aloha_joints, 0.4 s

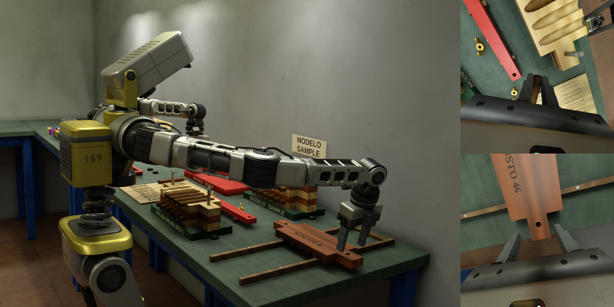R joints 79 60 -79 47 -83 90 -104, 490 -513 937, 0 20 -98, 100 0 0, 68. L joints 98 53 -94 116 -74 86 -65, 366 169 1011, -12 -15 -98, -79 61 0, 17. Torso joints 432. Base. Camera -403 -1316 1400, 52 83 -19, 85 -53 3
[1.712, 0.924, -1.632, 2.030, -1.299, 1.501, -1.134, 0.16, 1.381, 1.044, -1.386, 0.819, -1.456, 1.567, -1.810, 0.62, 0.432, 0.000, 0.000, 0.000]

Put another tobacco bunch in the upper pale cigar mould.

[1.701, 0.713, -1.581, 2.295, -1.262, 1.513, -1.279, 0.14, 1.381, 1.044, -1.386, 0.818, -1.456, 1.568, -1.811, 0.62, 0.432, 0.000, 0.000, 0.000]
